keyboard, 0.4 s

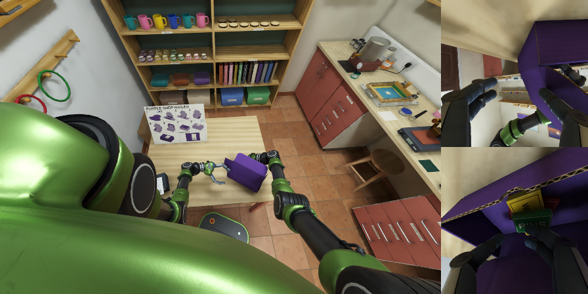R 156 943 368, -46 86 -23, 63 13 -76, 33, tips 0 -25 145, 12 26 147, -12 24 146. L 27 901 306, 86 34 -38, 46 -19 87, 69, tips 0 49 146, 12 -37 147, -12 -37 147. Base. Camera 1812, 0 86 50, 100 0 0

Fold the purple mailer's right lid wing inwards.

R> x1 index 0 -2 0 L> a30 f9 s4 i7 e2 l3 x10 thumb 0 -10 0
